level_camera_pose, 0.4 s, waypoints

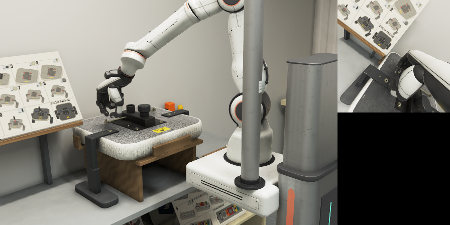R -245 434 1498, -3 100 4, -71 -5 70, 5, tips 24 48 154, 25 86 157, 9 61 105, -14 57 94, -30 55 84. Base. Camera 748, -1 27 96, 100 3 0
R439608624497600504429495570005t500500500i500500500m500500500r500500500l500500500 B500500500

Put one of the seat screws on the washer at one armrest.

R439608624497600503428495569069t498448524i495553522
